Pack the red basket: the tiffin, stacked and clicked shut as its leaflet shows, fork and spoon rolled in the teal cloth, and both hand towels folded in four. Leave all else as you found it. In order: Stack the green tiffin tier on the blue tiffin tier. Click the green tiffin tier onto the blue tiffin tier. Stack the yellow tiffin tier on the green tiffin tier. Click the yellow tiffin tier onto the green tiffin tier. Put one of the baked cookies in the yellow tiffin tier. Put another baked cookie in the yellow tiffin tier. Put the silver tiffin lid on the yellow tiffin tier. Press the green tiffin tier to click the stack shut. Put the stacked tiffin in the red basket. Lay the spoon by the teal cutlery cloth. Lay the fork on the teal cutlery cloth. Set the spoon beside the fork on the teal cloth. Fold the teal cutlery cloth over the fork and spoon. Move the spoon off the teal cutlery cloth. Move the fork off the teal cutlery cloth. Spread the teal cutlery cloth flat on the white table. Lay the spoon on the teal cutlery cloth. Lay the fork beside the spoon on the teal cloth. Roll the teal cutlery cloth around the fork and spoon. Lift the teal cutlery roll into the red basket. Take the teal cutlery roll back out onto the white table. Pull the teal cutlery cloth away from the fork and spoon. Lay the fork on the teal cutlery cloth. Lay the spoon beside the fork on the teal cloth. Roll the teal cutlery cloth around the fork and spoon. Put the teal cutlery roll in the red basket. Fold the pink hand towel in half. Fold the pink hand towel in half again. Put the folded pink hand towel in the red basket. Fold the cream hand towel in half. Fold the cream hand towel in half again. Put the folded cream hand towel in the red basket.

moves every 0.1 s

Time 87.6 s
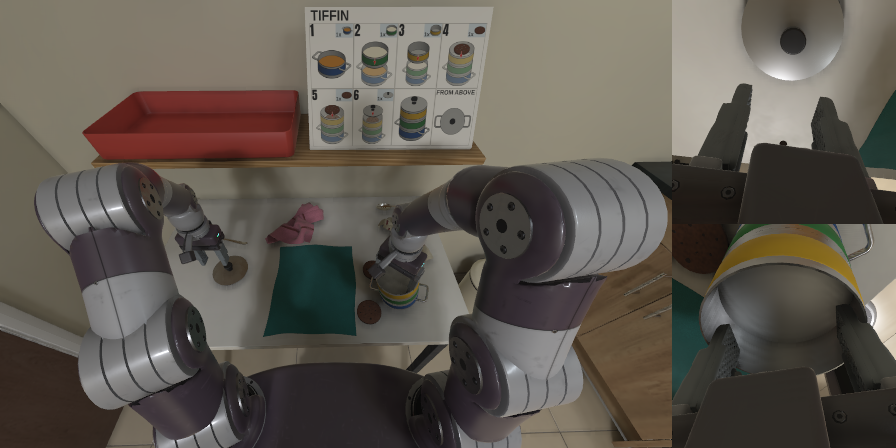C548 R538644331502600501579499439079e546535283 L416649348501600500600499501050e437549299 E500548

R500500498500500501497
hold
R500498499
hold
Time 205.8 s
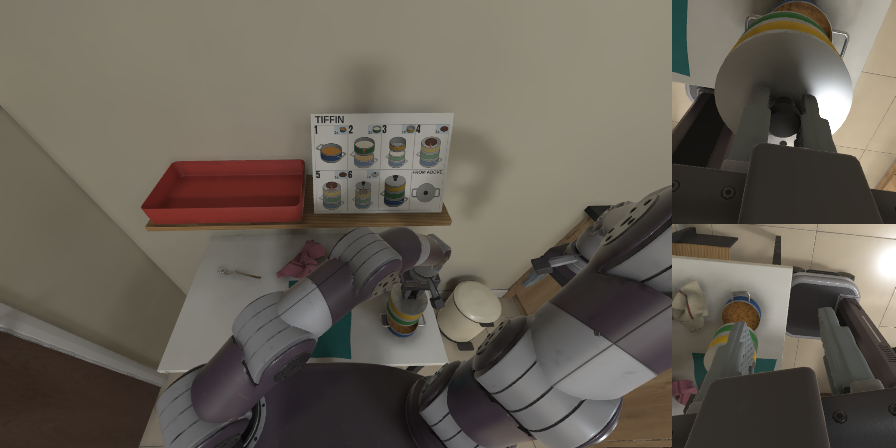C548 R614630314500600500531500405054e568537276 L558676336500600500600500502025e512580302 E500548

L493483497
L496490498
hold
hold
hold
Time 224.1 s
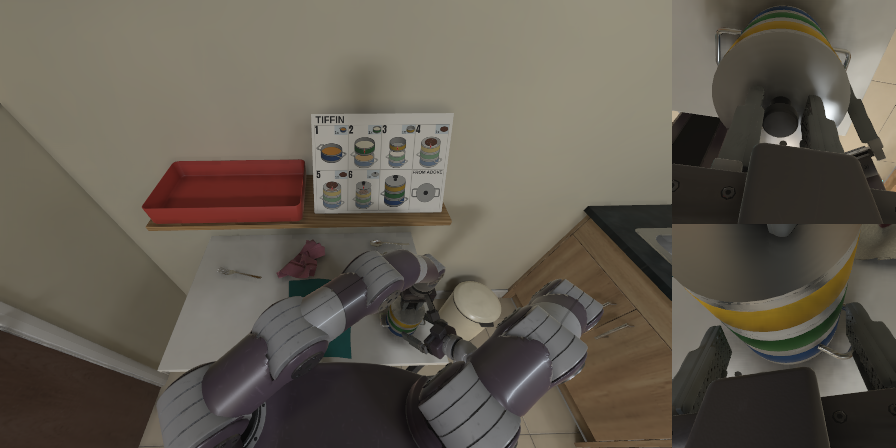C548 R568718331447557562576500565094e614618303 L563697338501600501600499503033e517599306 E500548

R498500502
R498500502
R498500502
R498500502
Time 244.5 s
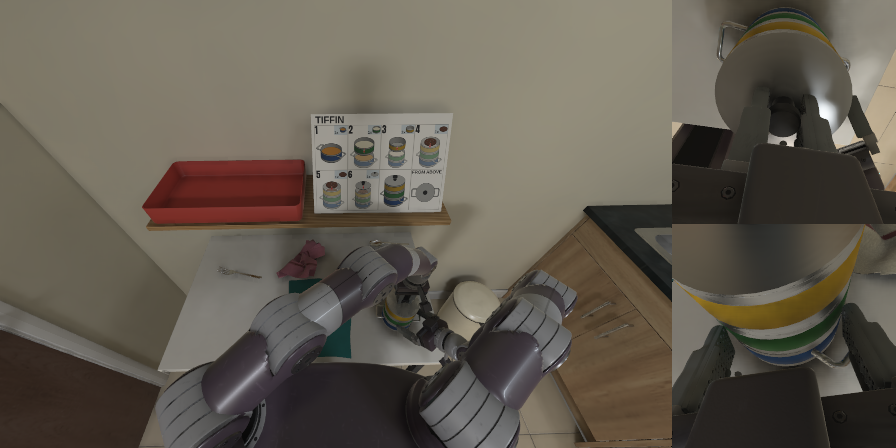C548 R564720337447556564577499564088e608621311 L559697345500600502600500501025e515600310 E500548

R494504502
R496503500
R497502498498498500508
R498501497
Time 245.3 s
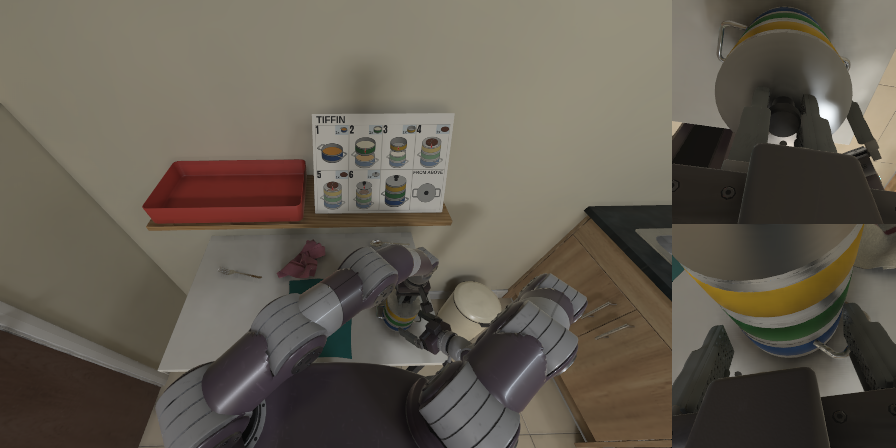C548 R566719334447557562576500565090e611620307 L560697344500600501600500501025e516600309 E500548

R503496497
hold
hold
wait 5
R501500501
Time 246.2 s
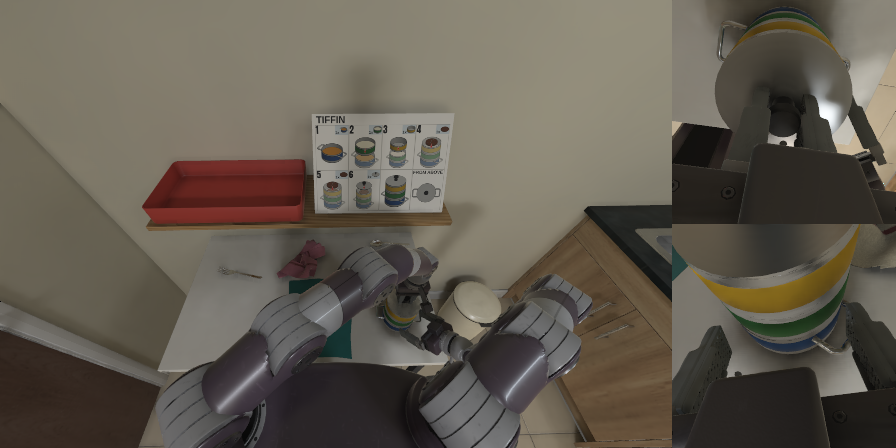C548 R567718333446557562576500565094e612618306 L560697344500600501600500501025e516600308 E500548

hold
hold
hold
L500504498
L499508497
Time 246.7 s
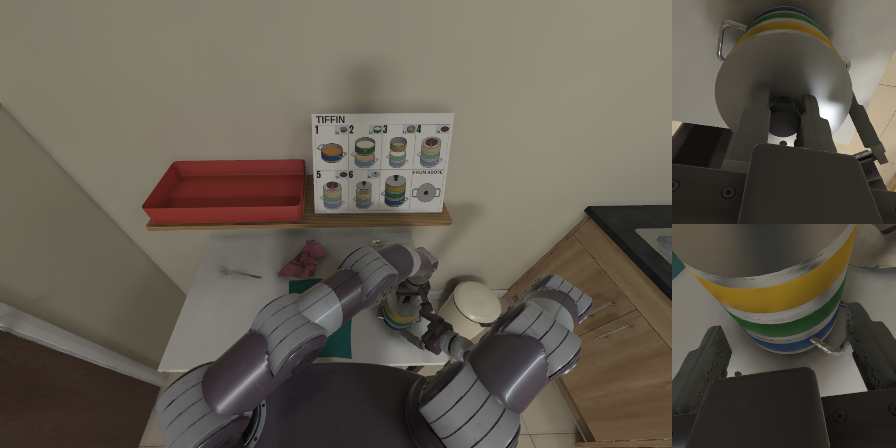C548 R567718333446557562576500565094e612618306 L560697343500600501600500501025e516600308 E500548

L500507497
L500505497
L501503497
L501501497
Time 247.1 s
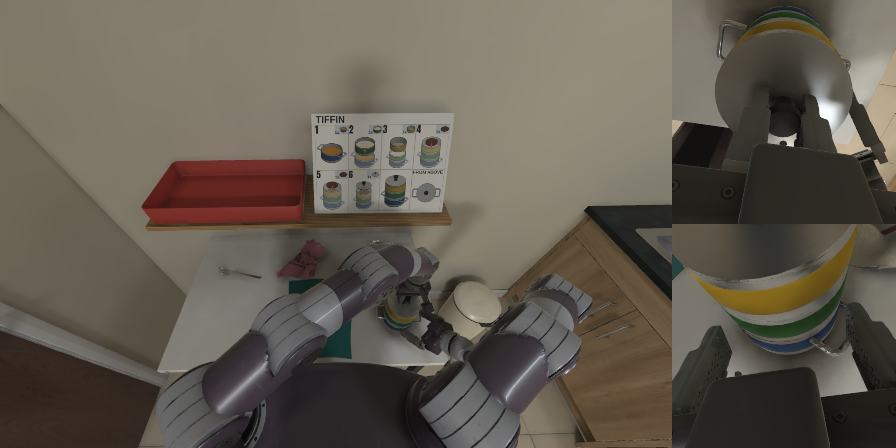C548 R567718333446557562576500565094e611618306 L560697343500600500600500501025e516600308 E500548

hold
R499500499
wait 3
L499500498
L499499498
hold
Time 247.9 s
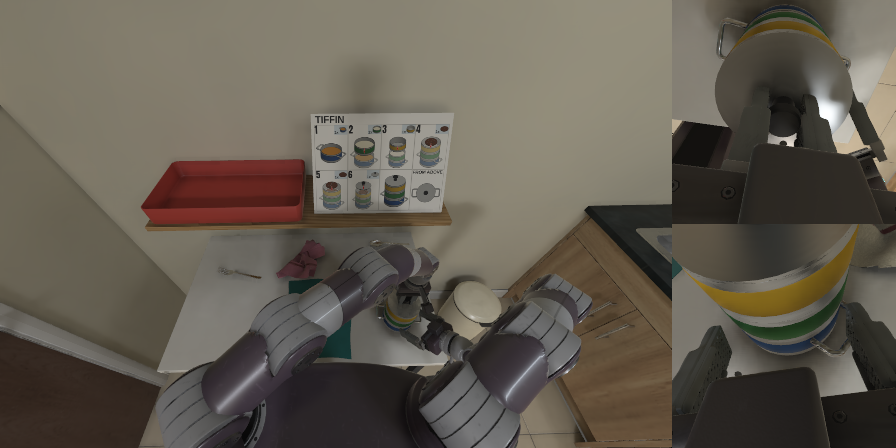C548 R566718333446557562576500565094e611618306 L559697342500600500600500502025e515599307 E500548

hold
L499499499
hold
hold
L499498499
hold
L499497499
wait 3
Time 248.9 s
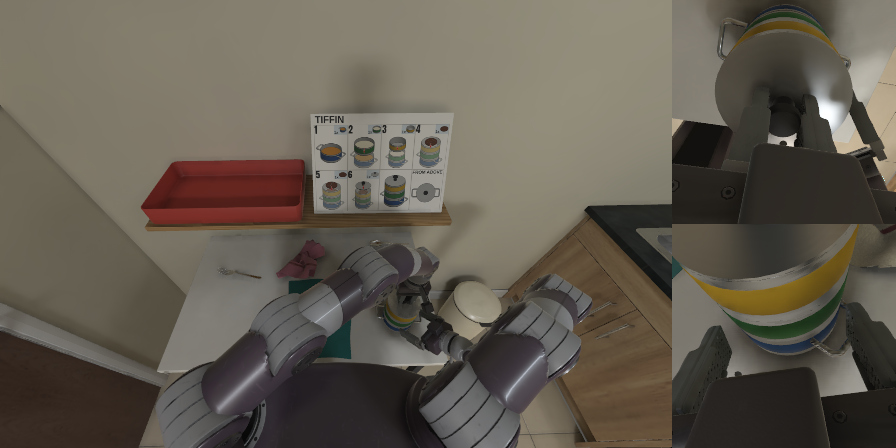C548 R566718333446557562576500565094e611618306 L559696343500600500600500501025e515599307 E500548

hold
hold
hold
hold
hold
L499497499
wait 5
L499497499
L499496499
hold
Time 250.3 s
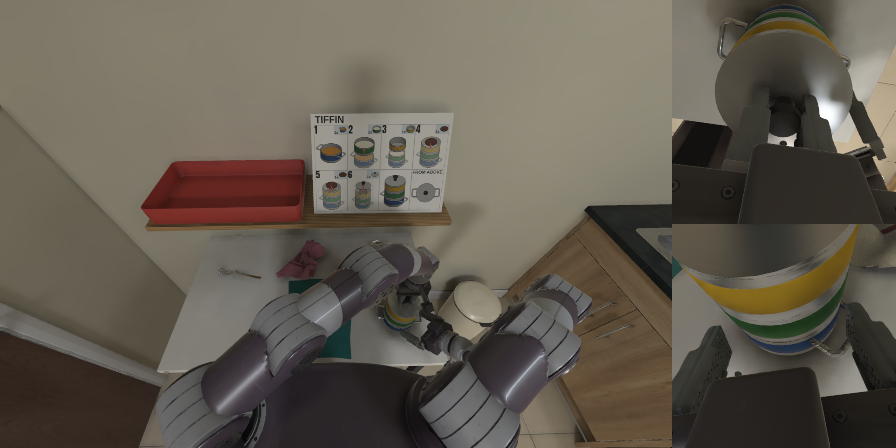C548 R566718333446557562576500565094e611618306 L559696343500600500600500501025e515599307 E500548

hold
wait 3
L499497498
L499496498
hold
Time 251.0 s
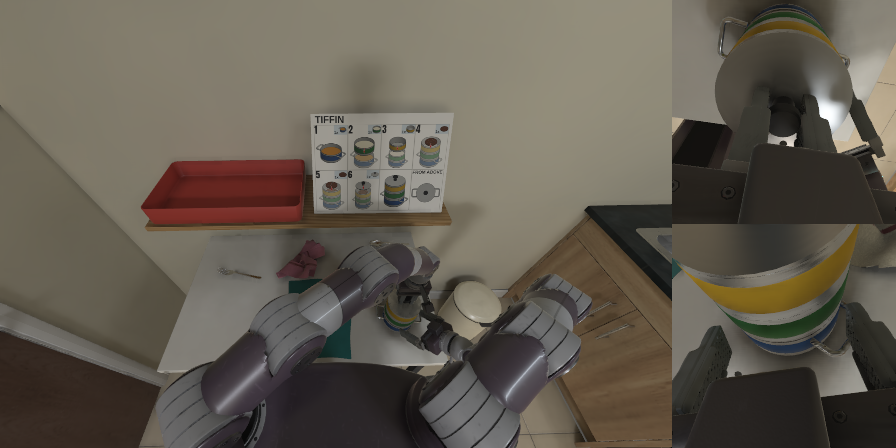C548 R566718333446557562576500565094e611619306 L559696342500600500600500501025e515598307 E500548

hold
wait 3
L499494499
L499491499
L499487499
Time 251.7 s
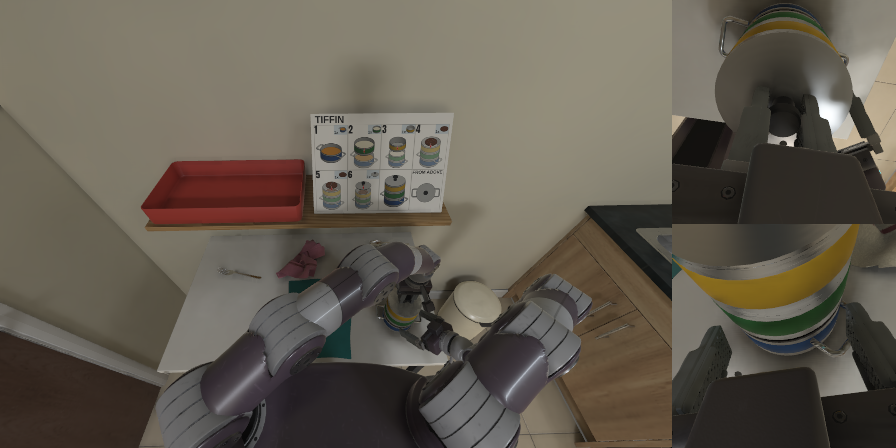C548 R566718333446557562576500565094e611619306 L559694342500600500600500501025e515597307 E500548

L499483499
L499482499
L498484499
L494487500
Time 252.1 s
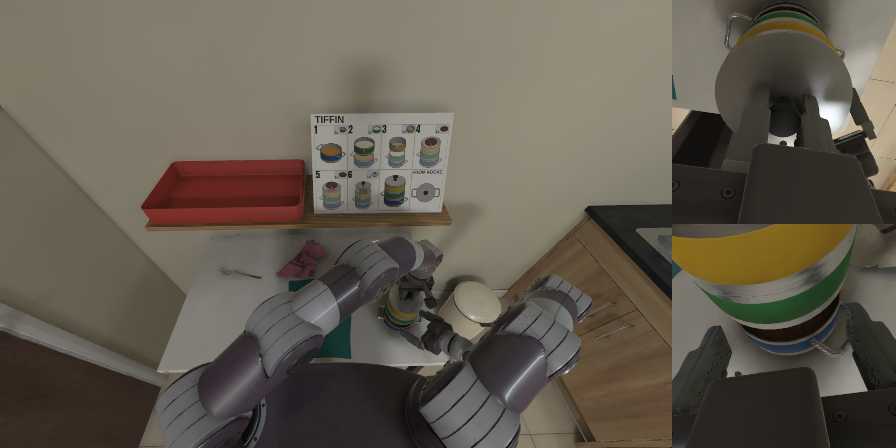C548 R566718333446557562576500565094e611619306 L559689342500600500600500501025e514593307 E500548

L488488500
L478489501
L468490501
L461490502
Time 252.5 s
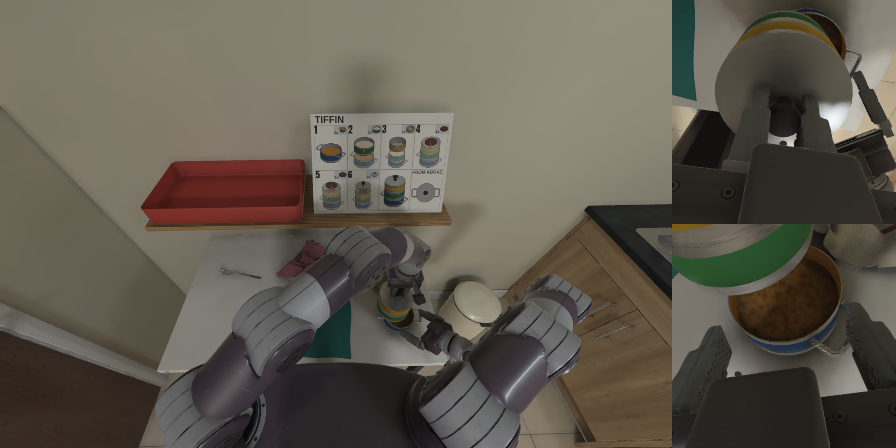C548 R566718333446557562576500565094e611619306 L549685343500600500600500501025e510585307 E500548

L457491502
L456491502
L458492502
L460493501
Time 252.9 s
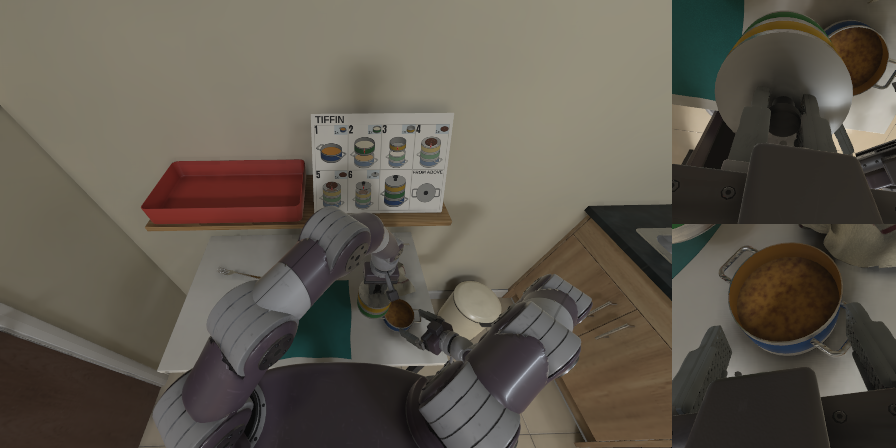C548 R566718333446557562576500565094e611619306 L534682344500600500600500501025e501575309 E500548

L463494501
L465494501
L465494501
L465494500
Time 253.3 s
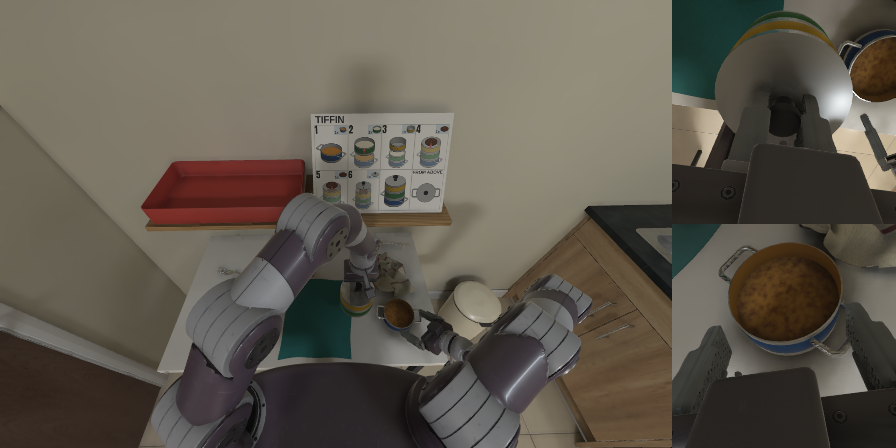C548 R566718333446557562576500565094e611619306 L517680345500600501600500501025e493570310 E500548

L465494500
L465495500
L467496500
L472497499
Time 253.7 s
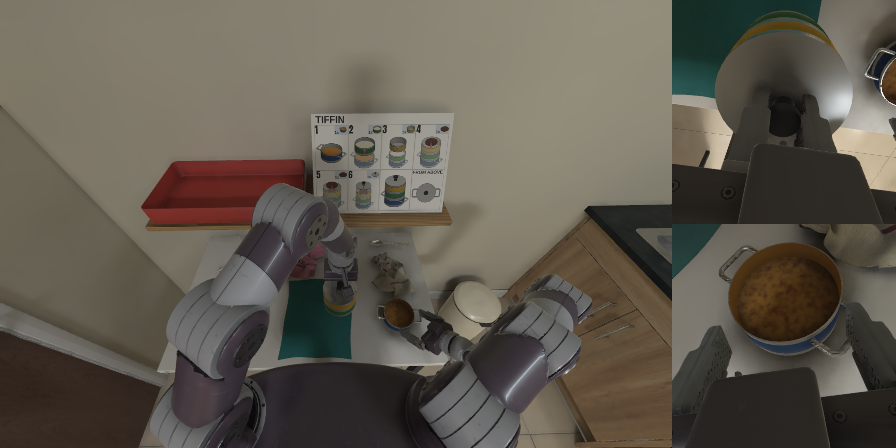C548 R567718333446557562576500565094e611619306 L504679345500600501600500501025e485565311 E500548

L480497500500500500500
L489497499
hold
L499498499
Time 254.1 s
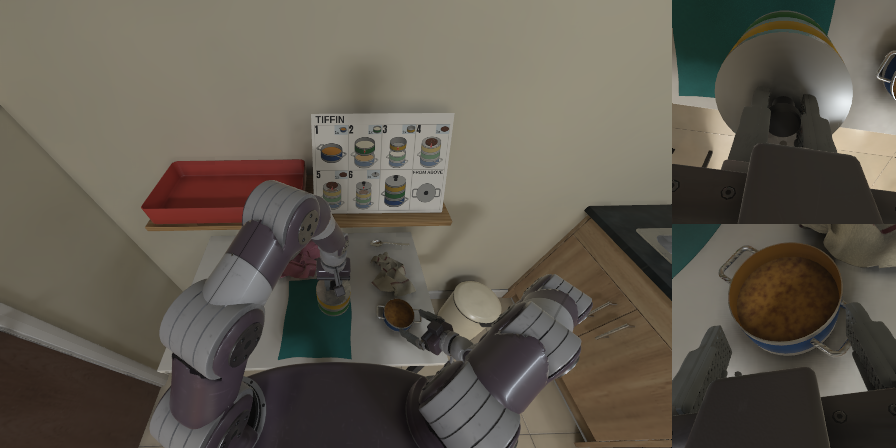C548 R567718333446557562576500565094e611619306 L500679345500600500600500501025e482564311 E500548

hold
hold
L506498499
L514499498
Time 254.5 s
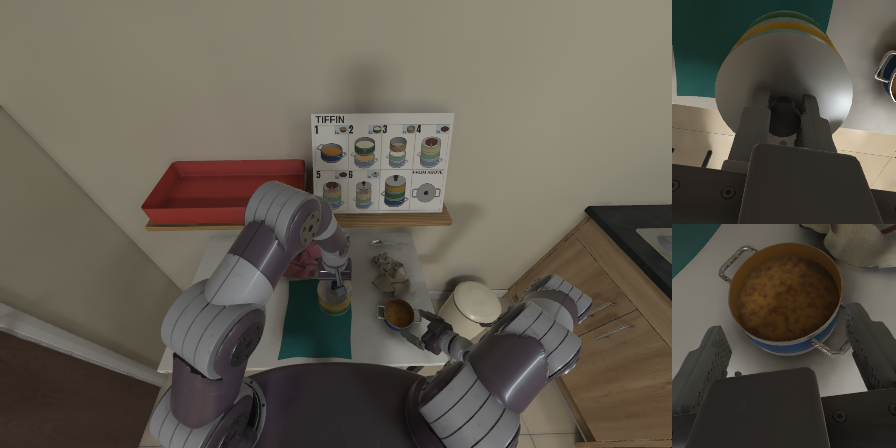C548 R567718333446557562576500565094e612619306 L502679346500600500600500501025e483565311 E500548

L523499498
L529500498
L532500498
L533501497
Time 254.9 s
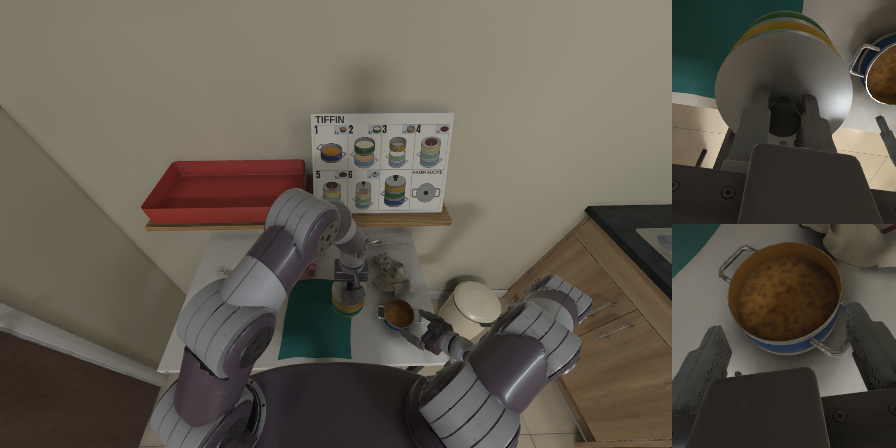C548 R567718333446557562576500565094e611619306 L514680345499600500600501501025e489568311 E500548

L533501498
L533502497
L532502497
L533502497
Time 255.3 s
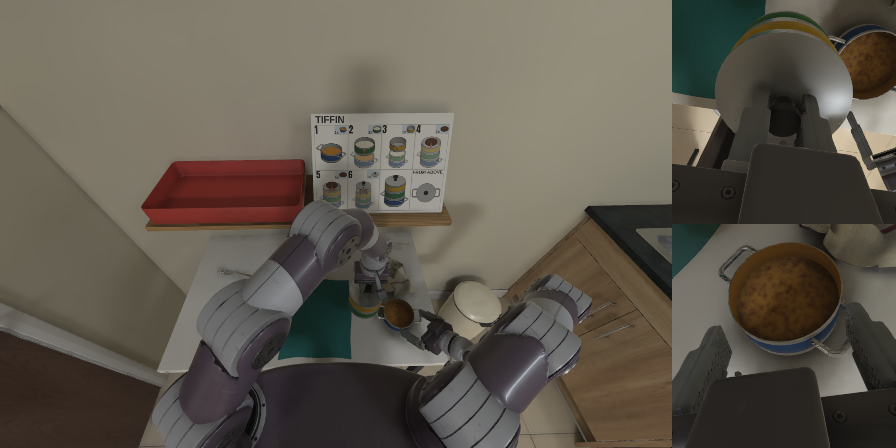C548 R566718333446557562576500565094e611619306 L528682344499600500600501501025e497573310 E500548

L535502497
L538503497
L541504496
L541505496
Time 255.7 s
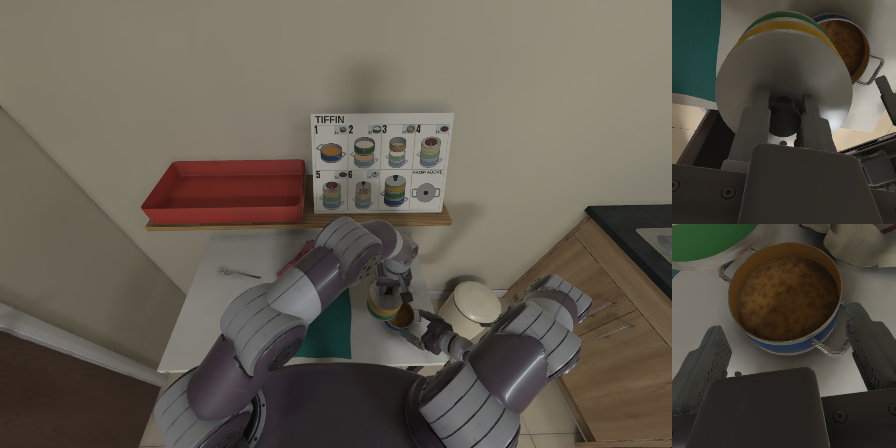C548 R566718333446557562576500565094e611619306 L545684343499600500600501501025e506580308 E500548

L538505496
L534505496
L525505497
L517506497
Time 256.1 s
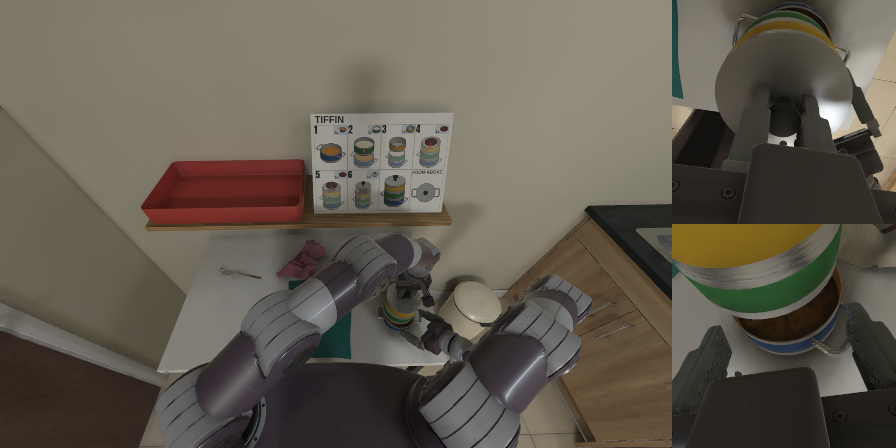C548 R566718333446557562576500565094e611619306 L558687342500600500600500501025e513590307 E500548

L508507498
L502507499
L499508499
L498508499
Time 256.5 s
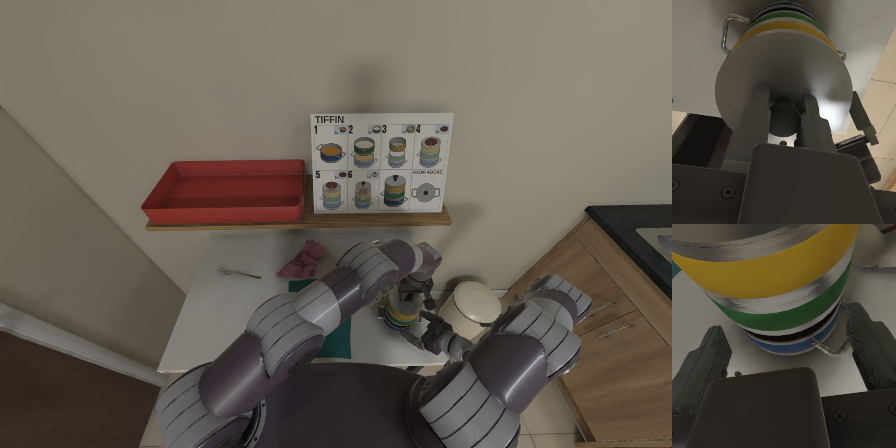C548 R566718333446557562576500565094e611619306 L559692342500600500600500501025e514595307 E500548

L498507499
L499504500
L499501499
L499498499
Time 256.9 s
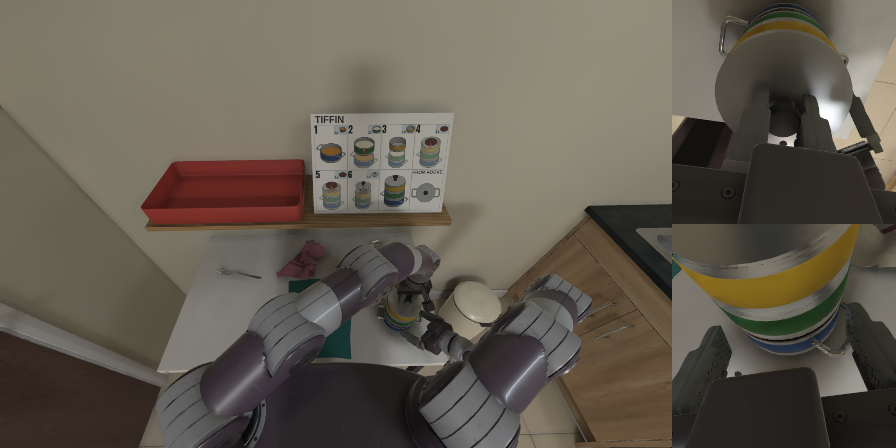C548 R566718333446557562576500565094e611619306 L559694342500600500600500501025e515597307 E500548

hold
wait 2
L499498499
L499499499
L499500499
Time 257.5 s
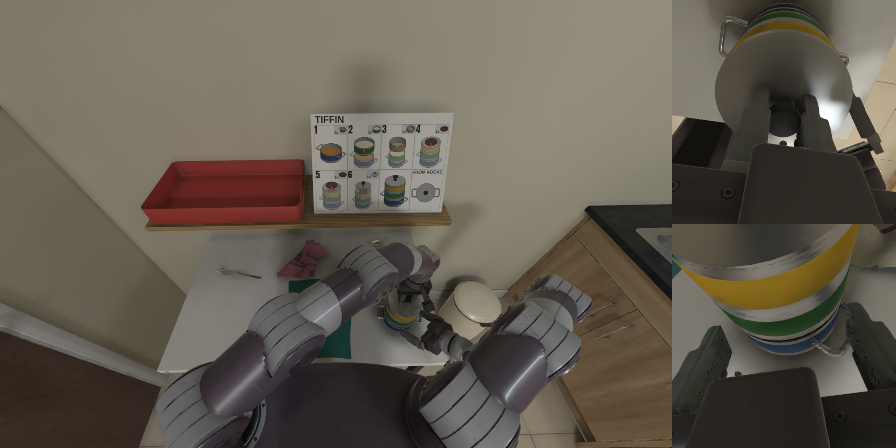C548 R566718333446557562576500565094e611619306 L559695342500600500600500501025e515598307 E500548

L499500499
L499500499
L499500499
L499500499
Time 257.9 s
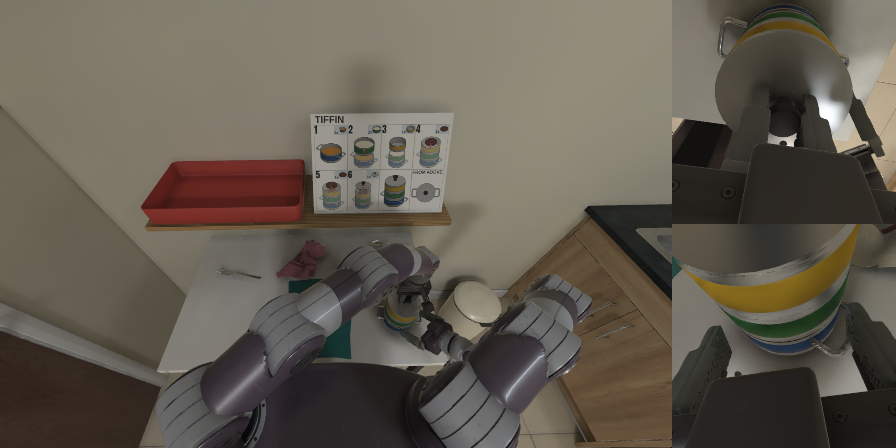C548 R566718333446557562576500565094e611619306 L559696342500600500600500501025e515598307 E500548

L499500499
L498500498
L498501498
L499502499
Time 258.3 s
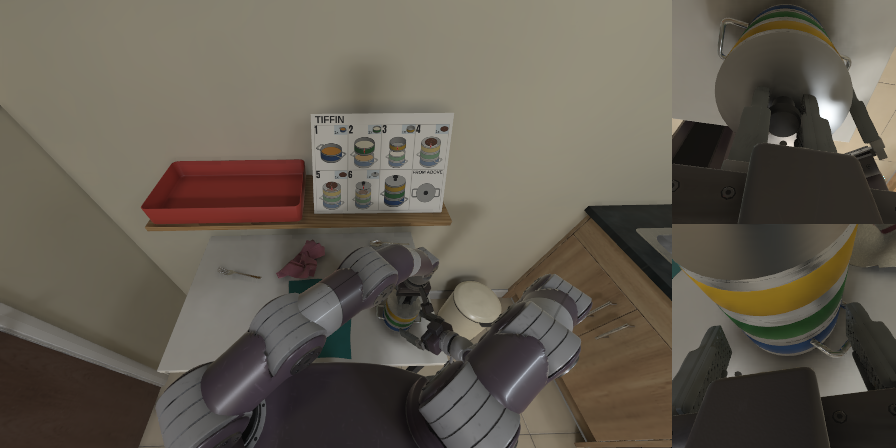C548 R566718333446557562576500565094e611619306 L559697342500600500600500501025e515599307 E500548

L500501499
L499498499
hold
hold
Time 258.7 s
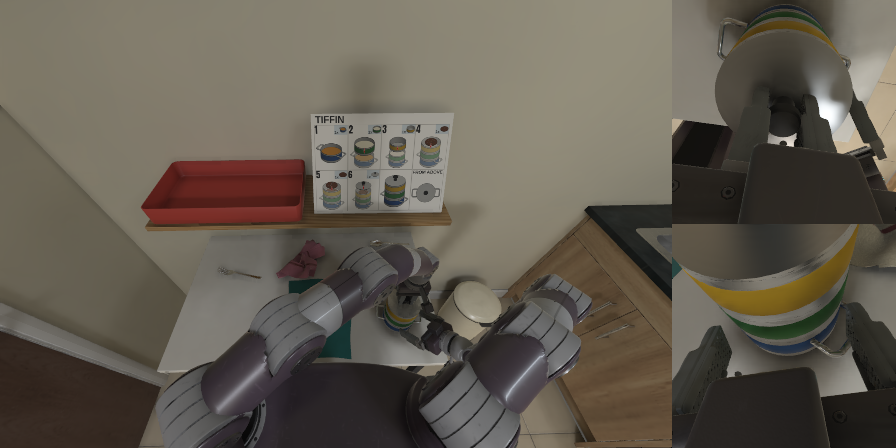C548 R566718333446557562576500565094e611619306 L559696342500600500600500501025e515599307 E500548

hold
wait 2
R498496499500500500492
R498493499500500500490
R497494499
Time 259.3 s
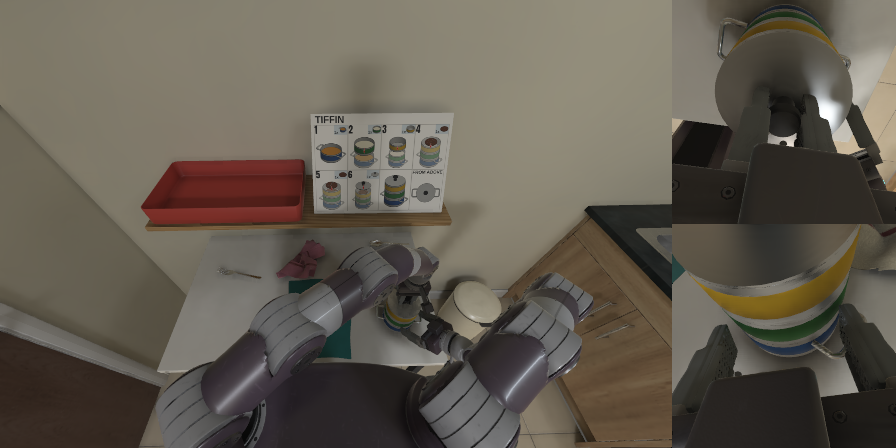C548 R566717333446557562576500565084e611617306 L559697342500600500600500501025e515599307 E500548

R497497500
hold
R497499501
R497499502
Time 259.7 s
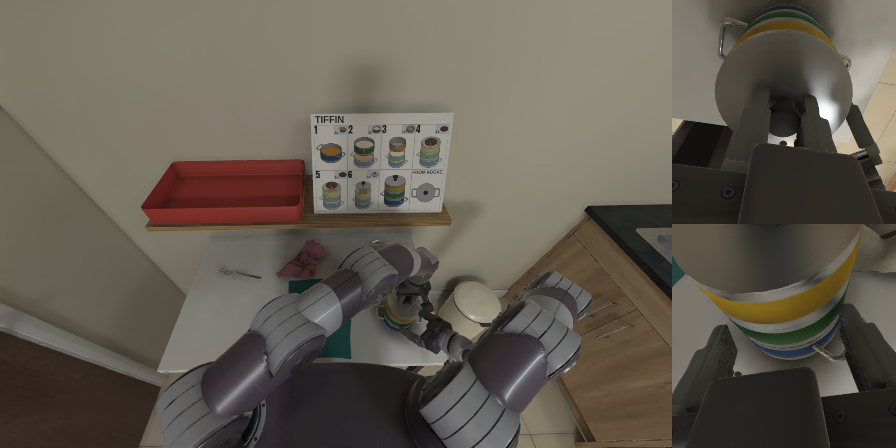C548 R565717333447557562576500565084e610617307 L559696343500600500600500501025e515599307 E500548

R496499502
hold
R497499500
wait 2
L500499498
L499502498
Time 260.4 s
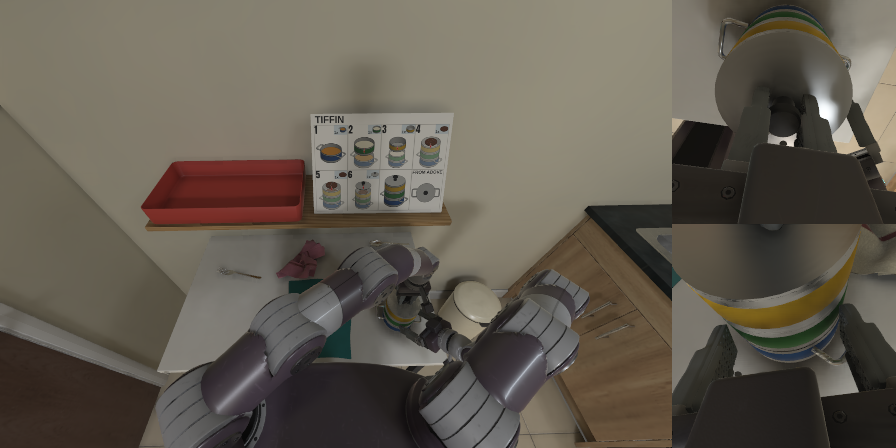C548 R565717334447557562576500565084e610617307 L559697343500600500600500502025e515599307 E500548

L499505498
L499507498
L499509498
hold
